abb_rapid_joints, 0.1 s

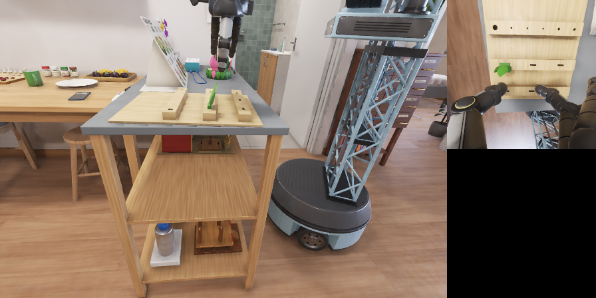R joints -73 45 -24 97 22 40 109, 477 581 1004, 7 1 -100, 34 -94 2, 56, tips 0 -41 175, 30 125 157, 0 39 178, -30 123 158. Torso joints 625. Base. Camera 262 1193 1072, 27 -83 -48, -94 -33 5
MoveAbsJ [-72.6,45.1,-24.1,97.1,21.8,39.5,109.1], vmax, fine, tool0;
g_MoveTo 56.0;
Set_thumb [0.0,-40.7,175.2];
Set_index [30.3,124.5,156.9];
Set_middle [0.0,38.6,177.8];
Set_ring [-30.3,123.3,158.3];
Set_torso [625.2];
Set_base [0.0,0.0,0.0];

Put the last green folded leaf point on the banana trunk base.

MoveAbsJ [-73.5,47.4,-23.0,93.1,21.9,40.6,109.8], vmax, fine, tool0;
g_MoveTo 56.5;
Set_thumb [0.0,-41.0,175.2];
Set_index [30.3,124.5,157.4];
Set_middle [0.0,38.8,177.8];
Set_ring [-30.3,124.4,157.4];
Set_base [0.2,0.1,0.0];
